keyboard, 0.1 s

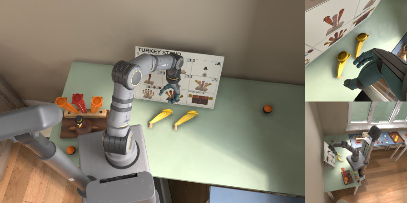R 32 1325 663, -64 73 -25, 77 55 -33, 44, tips 13 11 104, 18 67 105, 3 68 105. Base. Camera 1474, -2 90 43, 100 2 0

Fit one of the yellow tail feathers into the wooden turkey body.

> d12 f4 s5 e3 l2
